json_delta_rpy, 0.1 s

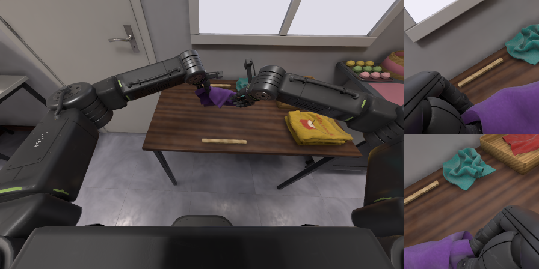R 572 -128 981, 37 64 -67, 55 -73 -40, 0, tips 12 31 105, 17 42 105, 3 41 107, -10 38 103, -23 40 91. L 621 -24 976, 6 -24 -97, -100 3 -7, 0, tips 15 -31 104, 19 -44 106, 4 -43 106, -11 -39 102, -23 -40 92. Base. Head 0 54. Camera 127 0 1339, 59 0 -81, 0 -100 0

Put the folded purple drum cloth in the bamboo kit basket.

{"base": {"forward": -9.4, "left": 23.3, "turn_left": 0.0}}
